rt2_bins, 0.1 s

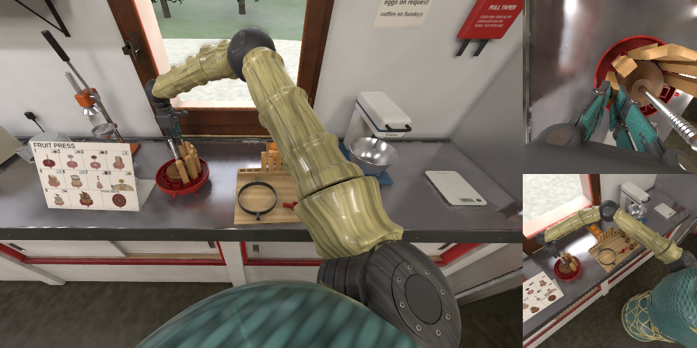R 961 -245 202, -1 -1 -100, -76 65 0, 11. Base. Head -40 45. Camera 112 -53 752, 54 -45 -71, -64 -77 0

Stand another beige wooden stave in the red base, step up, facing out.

0 128 128 127 128 128 128 255 128 128 128 128 128
